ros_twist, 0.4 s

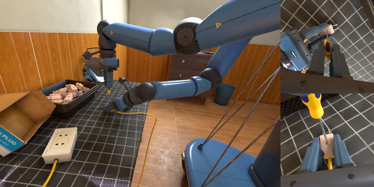R 664 -45 540, 78 -27 -57, -32 -95 1, 25. L 671 -47 656, 0 0 -100, 65 -76 0, 15. Camera 450 513 879, 12 -91 -40, -99 -16 7

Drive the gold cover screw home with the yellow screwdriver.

right_twist: {linear: {x: 0.000, y: 0.000, z: 0.000}, angular: {x: 0.00, y: 0.00, z: 0.00}}
right_gripper: {position: 0.000}
left_twist: {linear: {x: 0.000, y: 0.000, z: 0.001}, angular: {x: 0.00, y: 0.00, z: 2.24}}
left_gripper: {position: 0.000}
